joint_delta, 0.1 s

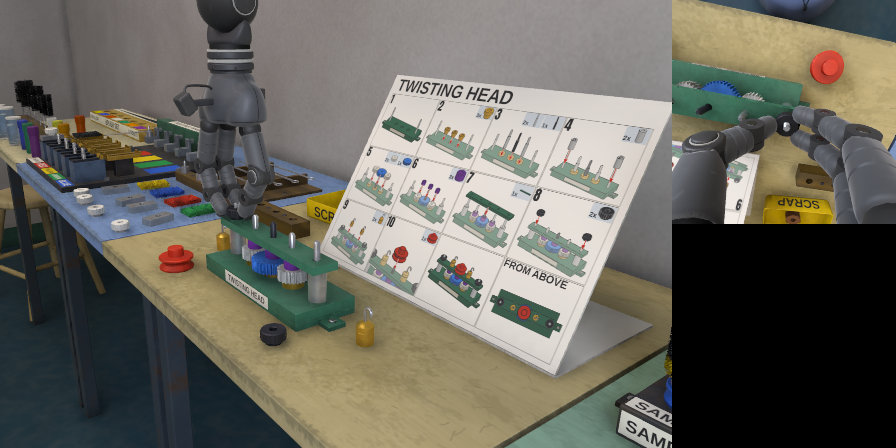R joints 123 8 -110 114 -64 24 91, 592 124 97, 0 -1 -100, -25 97 -1, 16, tips 0 -20 175, 15 19 177, -15 19 177. Torso joints 466. Base. Camera 316 -657 334, 46 83 -31, 88 -48 0

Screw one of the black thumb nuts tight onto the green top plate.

R501500501500499501501499t500498500i500501501m500501501 B500500500
